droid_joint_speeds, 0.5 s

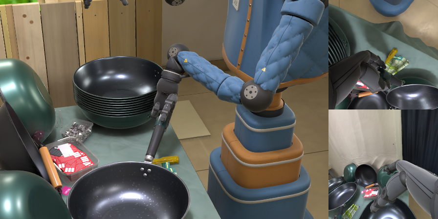R joints 40 31 -17 112 59 -68 49, 550 -128 419, 6 76 -64, 99 4 15, 96, tips 17 -13 122, 29 106 123, 6 107 125, -18 107 121. L joints 34 20 -61 103 1 -107 -58, 452 197 135, 49 80 -34, -5 42 91, 41, tips 17 -18 124, 26 -75 125, 6 -75 124, -13 -41 60. Torso joints 413. Camera 828 1543 1008, -24 -83 -51, -96 27 1

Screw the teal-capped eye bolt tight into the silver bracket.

[0.00, 0.00, 0.00, 0.00, 0.00, 0.00, 0.00, 0.00, 0.000, 0.000, 0.000, 0.000, 0.000, 0.000, 0.000, 0.000, 0.000, 0.000, 0.000, 0.000, -0.34, 0.16, 0.05, 0.28, -0.71, 0.51, 0.90, 0.57, -0.002, -0.002, 0.000, 0.000, 0.000, 0.000, 0.000, 0.000, 0.000, 0.000, 0.002, 0.010, 0.000]
